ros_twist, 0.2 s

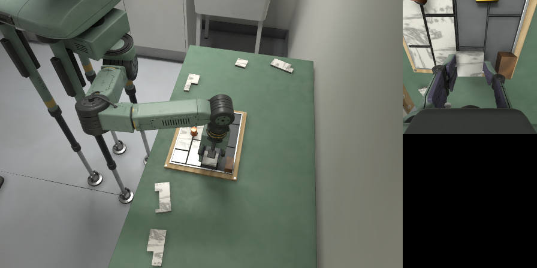R 687 -164 60, -9 -2 -100, 96 25 -10, 49. Base. Camera 901 -680 942, -26 54 -80, 90 44 0

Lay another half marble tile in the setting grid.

twist: {linear: {x: 0.001, y: -0.002, z: -0.065}, angular: {x: 0.00, y: 0.00, z: 0.00}}
gripper: {position: 0.041}
cmd_vel: {linear: {x: 0.000, y: 0.000}, angular: {z: 0.00}}
